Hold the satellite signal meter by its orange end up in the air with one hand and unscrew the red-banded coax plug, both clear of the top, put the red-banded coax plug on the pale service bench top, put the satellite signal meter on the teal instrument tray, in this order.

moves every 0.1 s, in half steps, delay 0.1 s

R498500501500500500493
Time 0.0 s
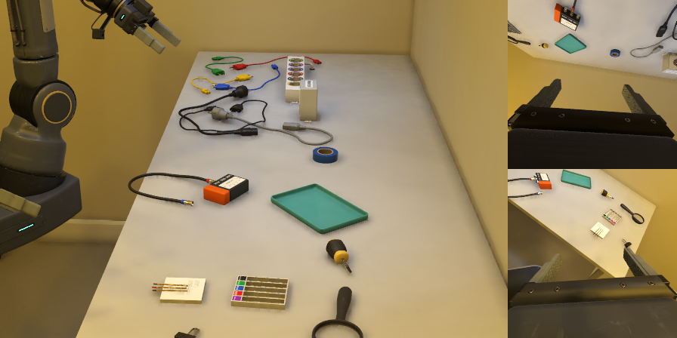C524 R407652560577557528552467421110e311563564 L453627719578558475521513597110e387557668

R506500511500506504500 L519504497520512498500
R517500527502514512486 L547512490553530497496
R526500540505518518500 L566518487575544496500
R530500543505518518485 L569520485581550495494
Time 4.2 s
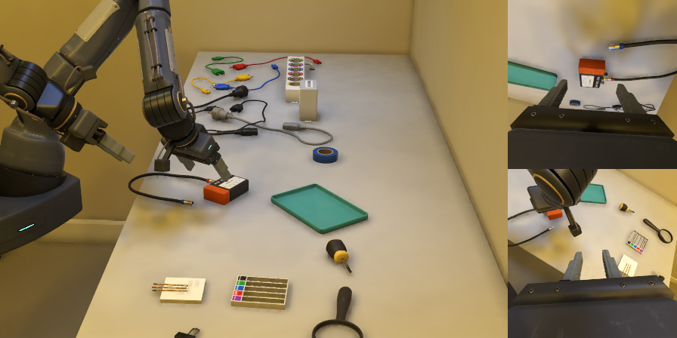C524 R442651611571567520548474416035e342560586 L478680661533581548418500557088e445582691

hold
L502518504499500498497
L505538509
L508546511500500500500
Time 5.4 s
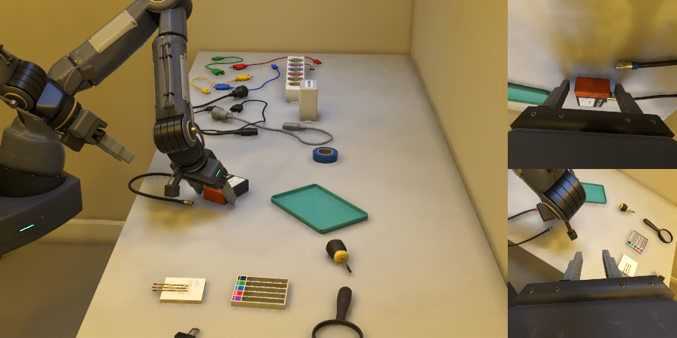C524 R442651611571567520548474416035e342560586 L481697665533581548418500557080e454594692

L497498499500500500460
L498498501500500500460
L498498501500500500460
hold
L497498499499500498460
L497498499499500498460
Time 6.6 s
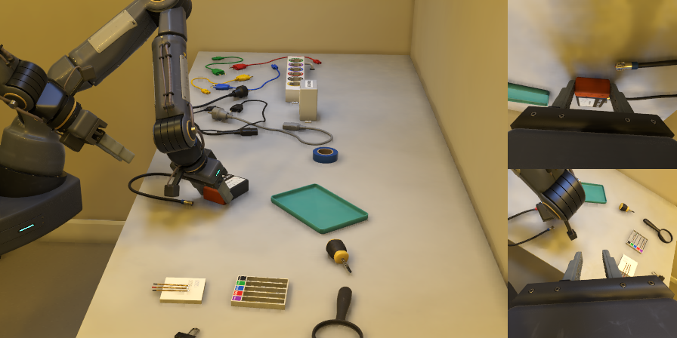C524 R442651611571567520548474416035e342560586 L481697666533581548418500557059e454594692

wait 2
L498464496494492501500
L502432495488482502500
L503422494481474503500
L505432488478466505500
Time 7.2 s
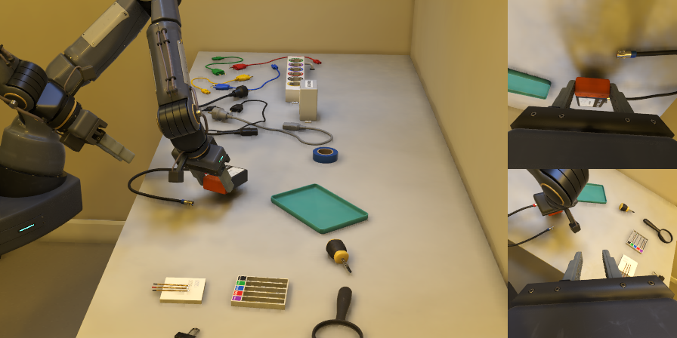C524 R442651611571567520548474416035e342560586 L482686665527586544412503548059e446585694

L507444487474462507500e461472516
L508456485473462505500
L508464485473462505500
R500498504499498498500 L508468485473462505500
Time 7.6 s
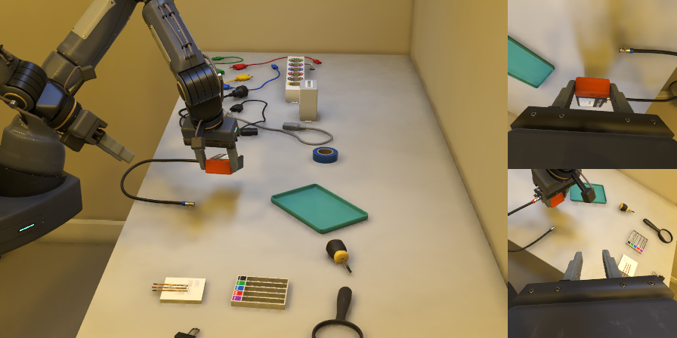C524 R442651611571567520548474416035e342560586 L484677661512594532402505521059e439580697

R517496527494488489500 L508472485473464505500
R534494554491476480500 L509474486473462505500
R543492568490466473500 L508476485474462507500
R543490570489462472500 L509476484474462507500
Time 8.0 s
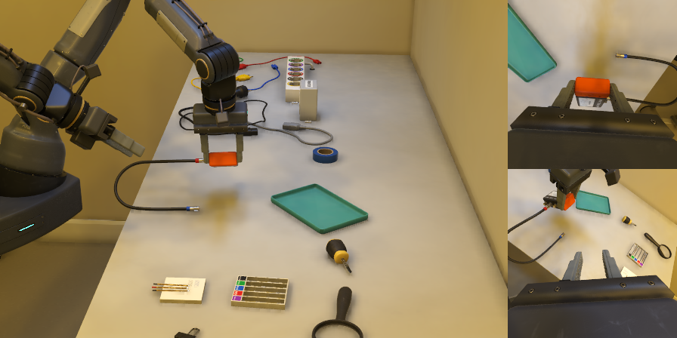C524 R448650620575560527556463426035e350564579 L486672658500599514400502492059e436578699

R543490570491464471500 L509478484473462505500e493504517
R543496572492466473500 L509478484473462505500
R546506568495472478500e575548482 L509478484473462505500
R548514563496480484500e569544506 L509478484473464505500
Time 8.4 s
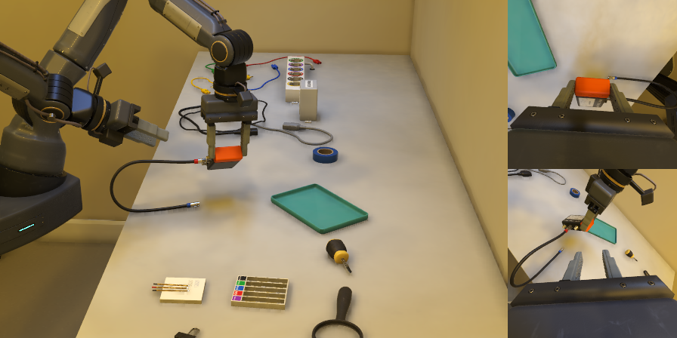C524 R459650635577548542564448443035e365573572 L488667654495600494406493465059e434579702

R546520559497490490500 L510478485473464505500
R544526556 L512476484473462505500
R545528553 L511476483474462507500
R543528550 L509478484474466507500
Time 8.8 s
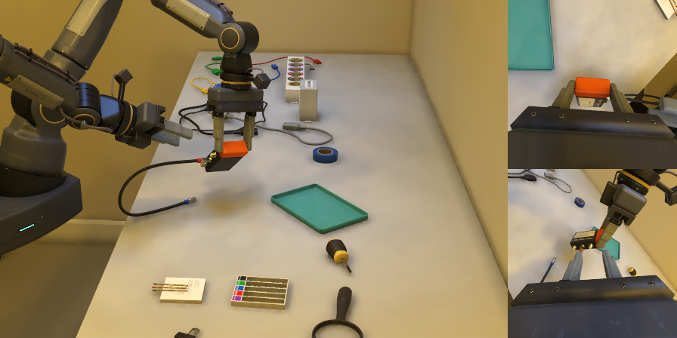C524 R469655647577545545564444447035e377580580 L491663651495596473420480444059e431578704

R526518531 L506484490482478505500
R506504511
hold
hold
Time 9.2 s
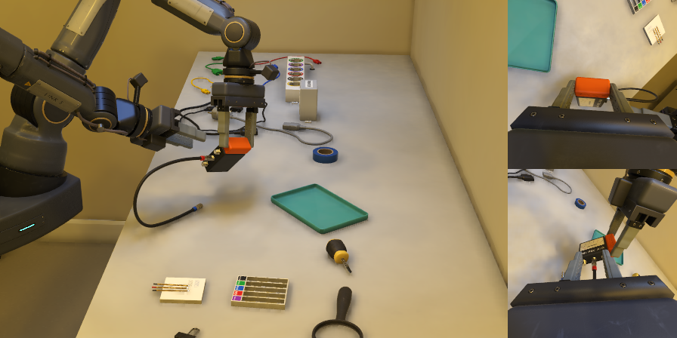C524 R473658651577545545564444447035e380583584 L492661650496594465426474438059e430578705

hold
hold
hold
L496498500
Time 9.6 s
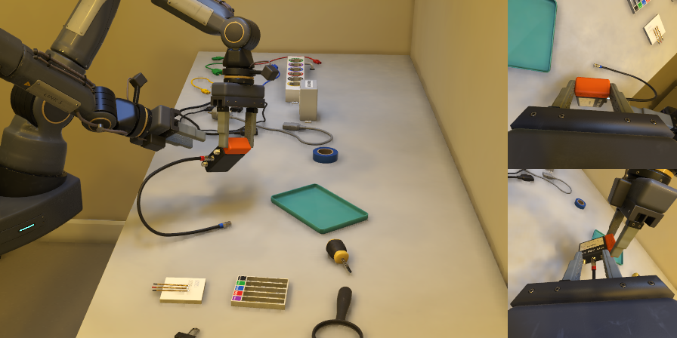C524 R473658651577545545564444447035e380583584 L493661650496594465426474438059e430578705

hold
hold
hold
hold
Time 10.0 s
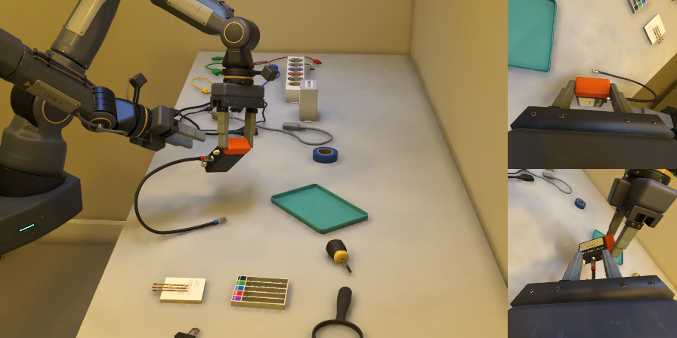C524 R473658651577545545564444447035e380583584 L492661650496594465426474438059e430578705

hold
hold
hold
hold
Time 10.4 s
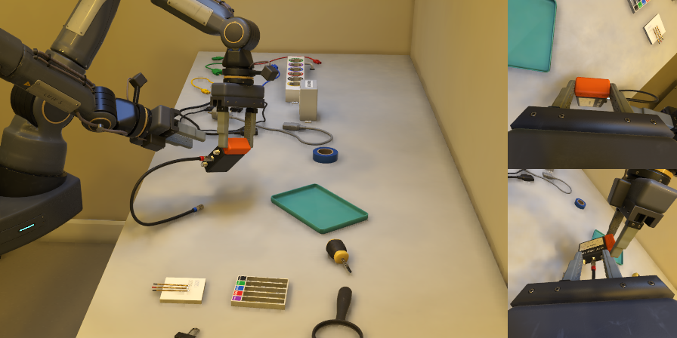C524 R473658651577545545564444447035e380583584 L492661650496594465426474438059e430578705

hold
hold
hold
hold
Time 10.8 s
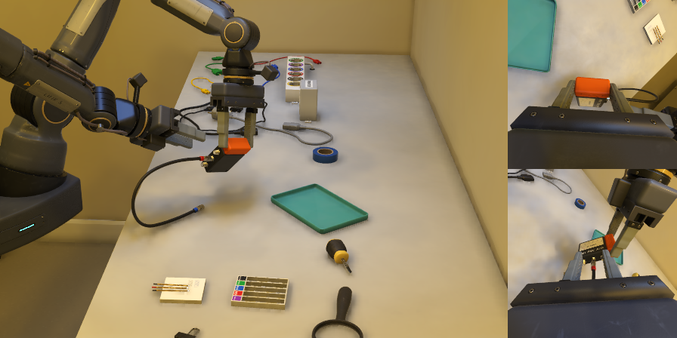C524 R473658651577545545564444447035e380583584 L492661650496594465426474438059e430578705

hold
hold
hold
hold
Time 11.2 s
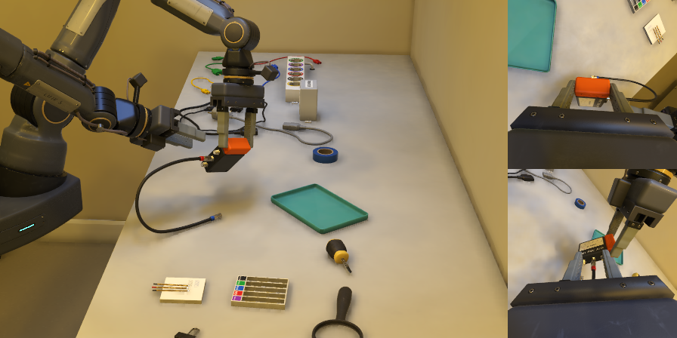C524 R473658651577545545564444447035e380583584 L492661650496594465426474438059e430578705

hold
hold
hold
hold
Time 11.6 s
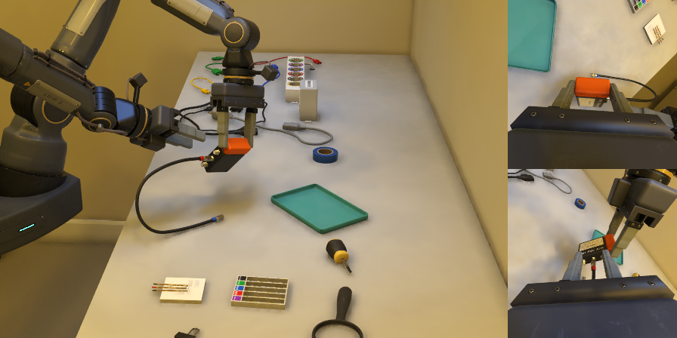C524 R473658651577545545564444447035e380583584 L492661650496594465426474438059e430578705

hold
hold
hold
hold
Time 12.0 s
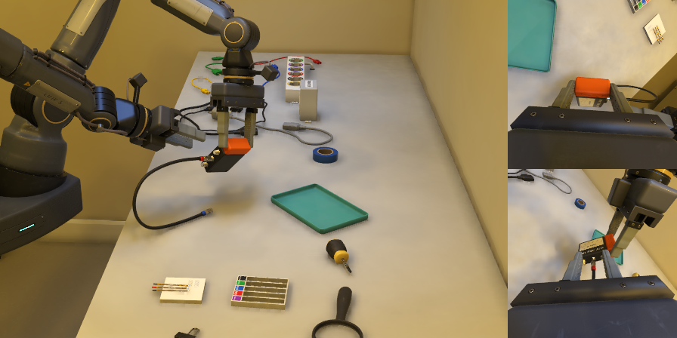C524 R473658651577545545564444447035e380583584 L492661650496594465426474438059e430578705

hold
hold
hold
hold
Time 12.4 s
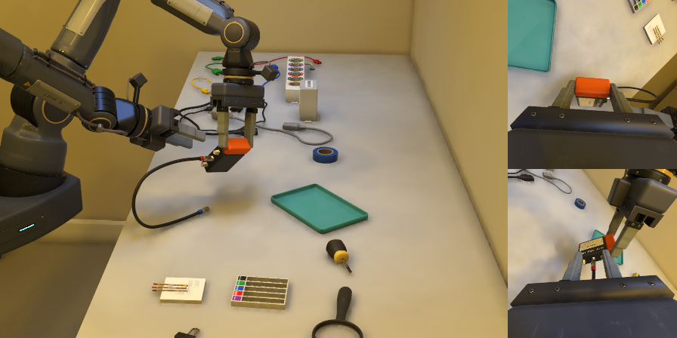C524 R473658651577545545564444447035e380583584 L492661650496594465426474438059e430578705

hold
hold
hold
hold
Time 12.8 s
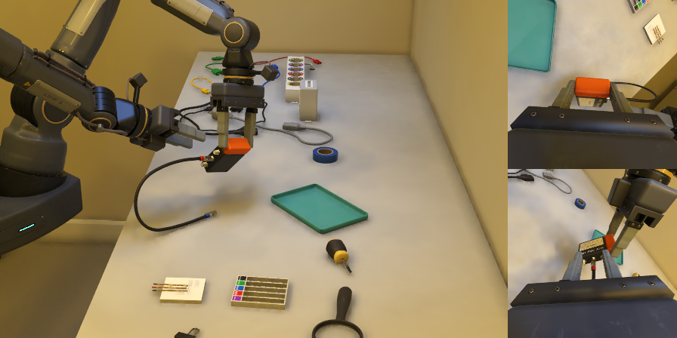C524 R473658651577545545564444447035e380583584 L492661650496594465426474438059e430578705

hold
hold
hold
R503510496509502509497
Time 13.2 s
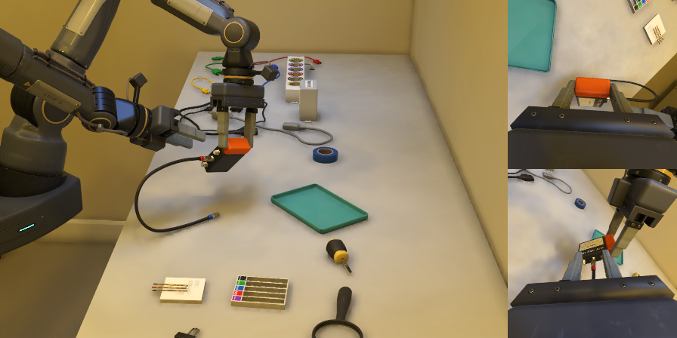C524 R473658651577545545564444447035e380583584 L492661650496594465426474438059e430578705

R509522491520506516494
R513526486524508519500
R510526490524508519491
R510526490524508519500
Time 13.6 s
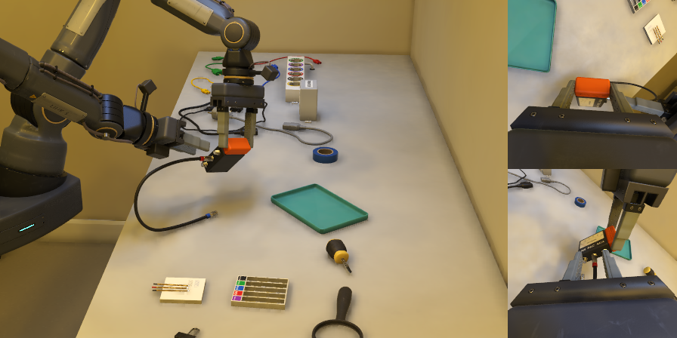C524 R475663649573548548567462436035e385589577 L492661650496594465426474438059e430578705

R510524490528510521500
R503516494541514534500
R497508499561520549494
R496500502569524556500
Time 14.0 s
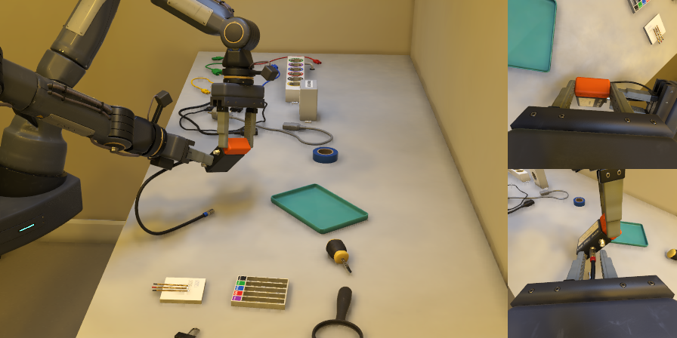C524 R477667648565550558562510422021e388598569 L492661650496594465426474438059e430578705

R496498502571524559496
R495496503570524558500
R495496503570524558500
R496496502569524556500e509556461
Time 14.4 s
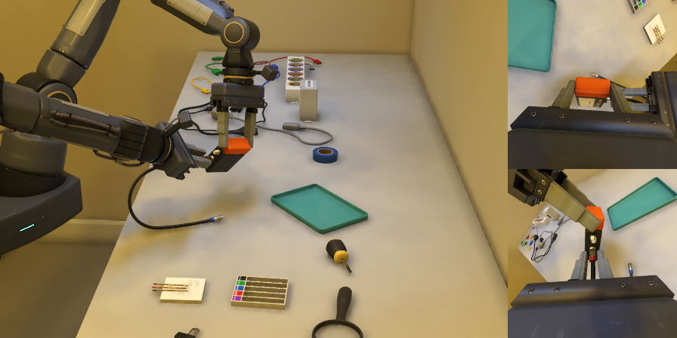C524 R476667648557544570536563431017e390606561 L492661650496594465426474438059e430578705

R498496501570524558500
R499498503569524556500
R501496506569524556500
R504498507570524558500
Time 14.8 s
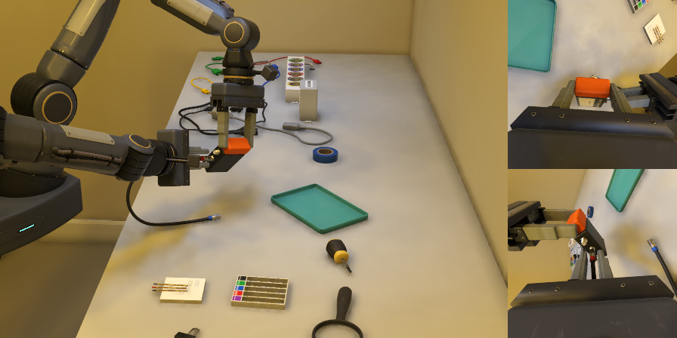C524 R477667649554529579491595471017e391619554 L492661650496594465426474438059e430578705

R506498506566522555500
R502498504549516540500
R499496503528510521483
R499498503512504509500
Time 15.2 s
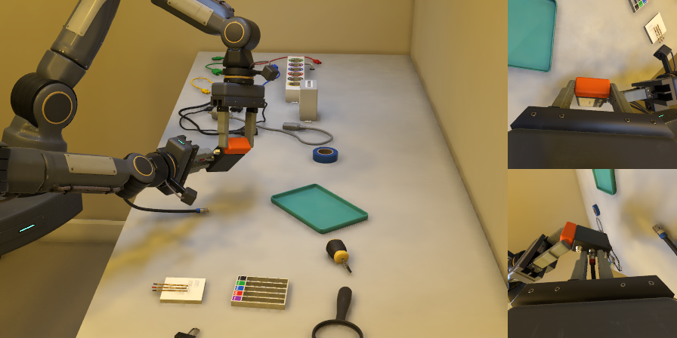C524 R478666649557517580460591509017e392631550 L493661650496594466426475438059e430578705

R499498503
hold
hold
hold
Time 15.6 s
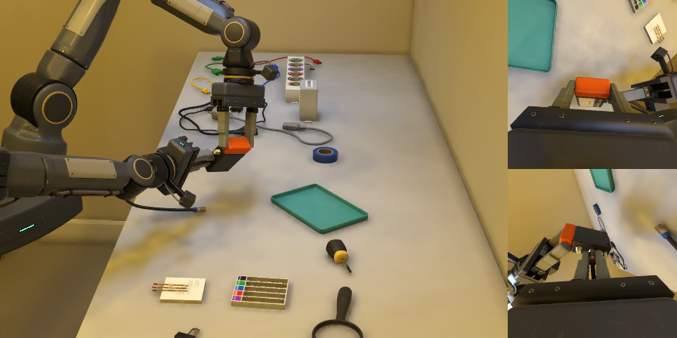C524 R478666650557516580459591511010e392631550 L493661650496594466426474438059e430578705

hold
hold
hold
hold
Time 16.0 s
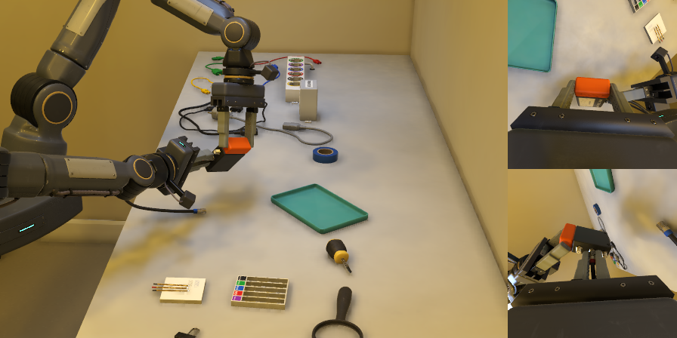C524 R478666650557516580459591511010e392631550 L493661650496594466426474438059e430578705

hold
hold
hold
hold
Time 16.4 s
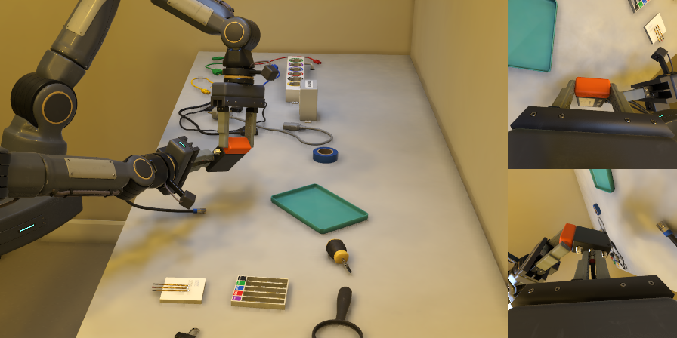C524 R478666650557516580459591511010e392631550 L493661650496594466426474438059e430578705

R496498502493498495500
R496498502463488470500
R497498504432478441500
R497500504415470428500e501420540
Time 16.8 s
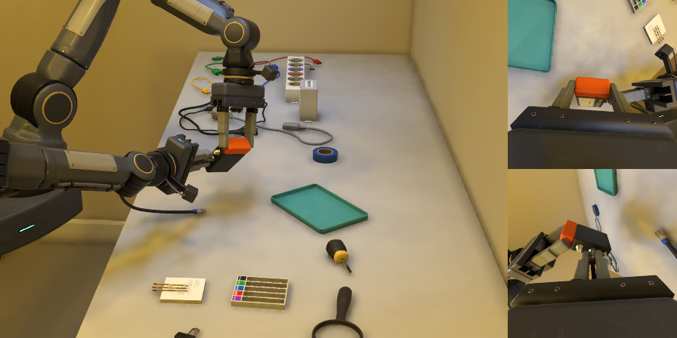C524 R478667650555524580478597486010e392623553 L493661650496594465426474438059e430578705

R498502501411470423500
R497502499412470425500
R499500498412470425500
R500500500412468425500
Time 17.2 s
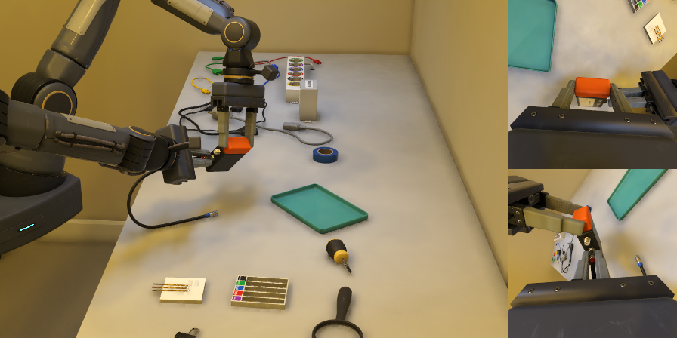C524 R478667649556543570532567433010e391608562 L492661650496594466426474438059e430578705

R500500500411468423500
R499500498412468425500
R501498497411468423500
R502498499411466423500
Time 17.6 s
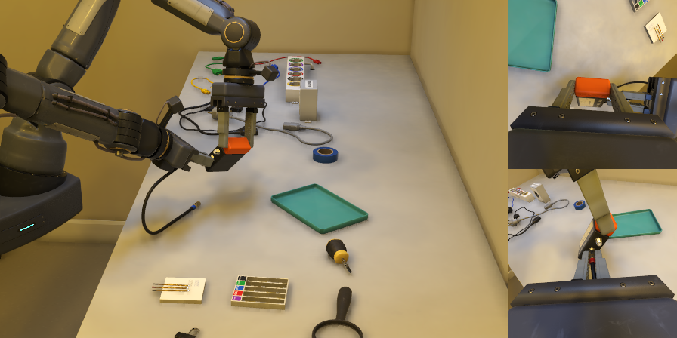C524 R478668649569550553565490425010e389597572 L492661650496594466426475438059e430578705

R500496500410466426500e492462573
R500496500411468428500
R500494500410468426500
R499494498411468428500
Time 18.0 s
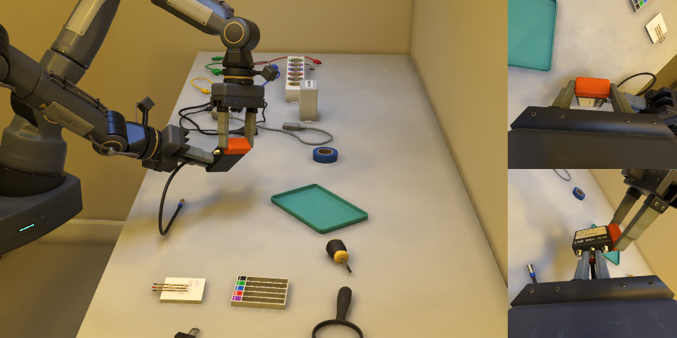C524 R479668648583539541553421469010e387590587 L492662650496594466426475438059e430578705

R497492499410468426500e496494586
R496492502411468428500e498502585
R495492503416470434500e501510572
R495492503444480455500e501508545
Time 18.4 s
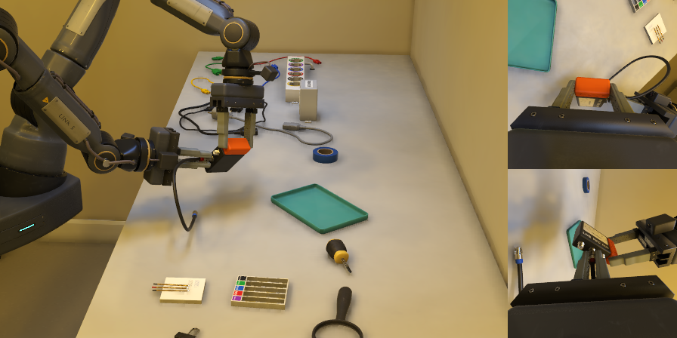C524 R479667648589519541505406533010e387591603 L492662650496594466426474438059e430578705

Re501504518
hold
hold
hold
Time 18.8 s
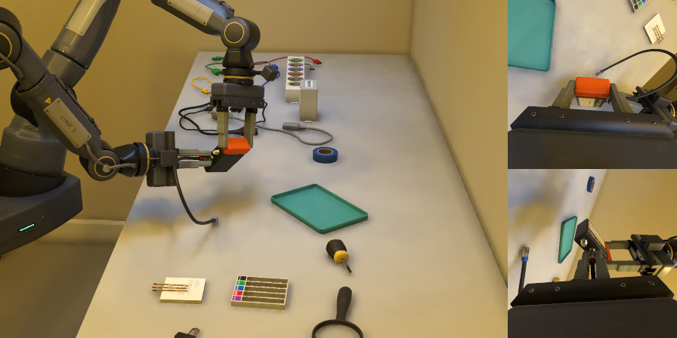C524 R479666648589516542497409541010e387591605 L492661650496594465426474438059e430578705

hold
hold
hold
hold
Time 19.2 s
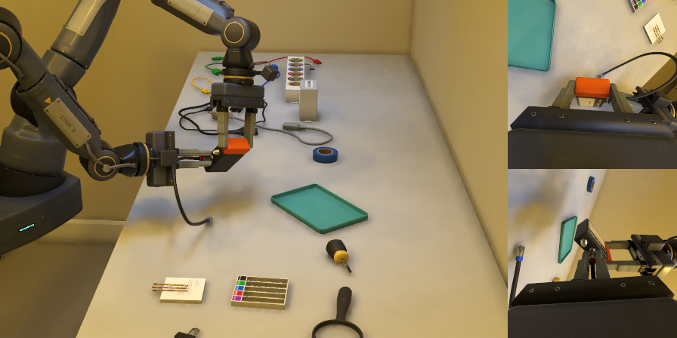C524 R479666648589516542497409541010e387591605 L492661650496594465426474438059e430578705

hold
R496498500499498498511
hold
hold
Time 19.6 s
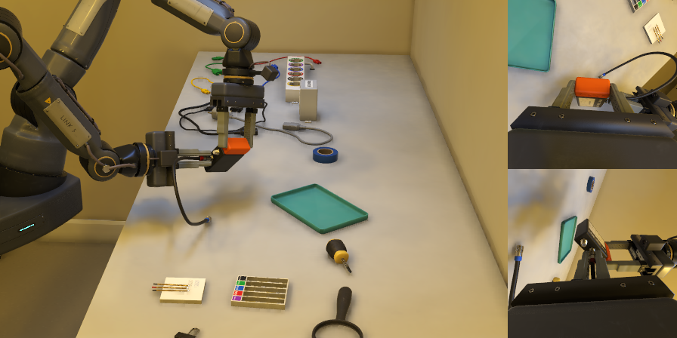C524 R479666648589516543496409541010e387591605 L492661650496594465426474438059e430578705

hold
R496496502504500503500
R495496498530510527500
R491498496563522554500
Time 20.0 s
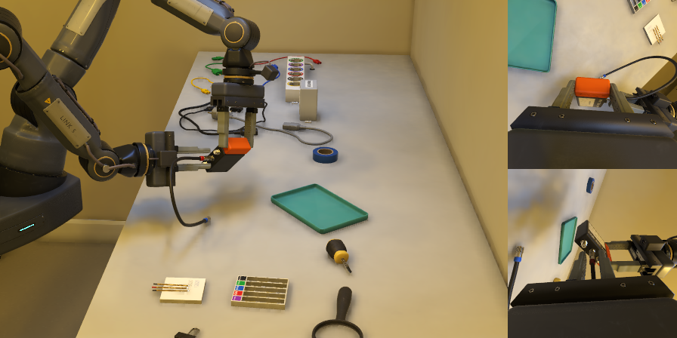C524 R478666648589519542504406533021e387590603 L492661650496594465426474438059e430578705

R490498494583528569500e493484429
R494500497587530573500
R496500500587530573500
R496500500585528572500
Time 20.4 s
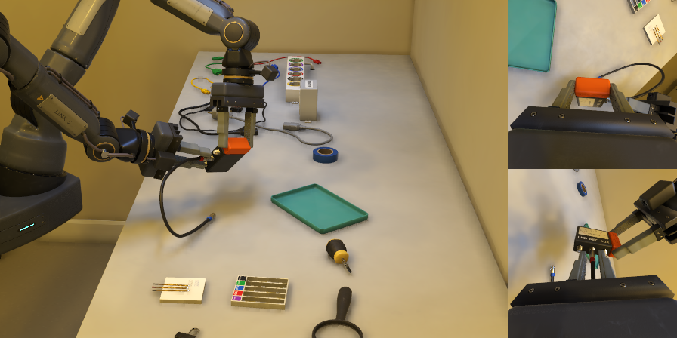C524 R477667647582539541553421469021e386589587 L492661650496594465426474438059e430578705

R496498500585528570500
R496498502585528570500
R496500502584528571500
R496498502587530573500
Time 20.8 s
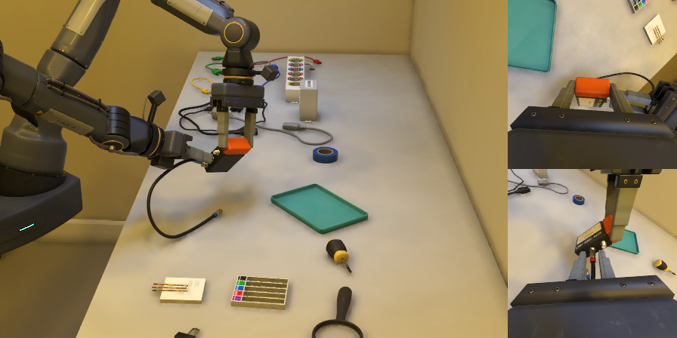C524 R477667648568550554566490425021e388596571 L492661650496594465426474438059e430578705

R495498503585528570500
R496498502584528568500
R496498502584528571500
R496498502586530572500e509568454
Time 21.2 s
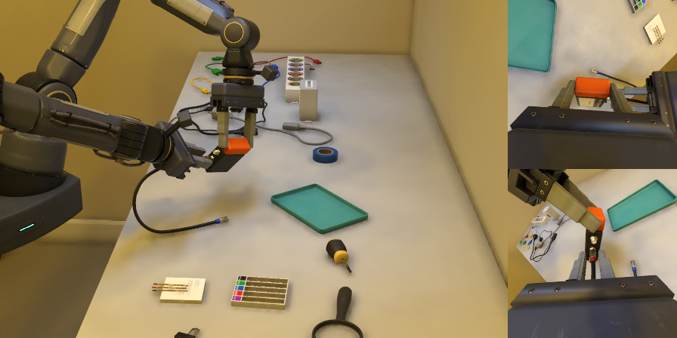C524 R477667648556543570534566433021e390607561 L492661650496594465426474438059e430578705

R496498502585530570500
R498498501583528569500
R499496503584528571500
R502496504582528567479
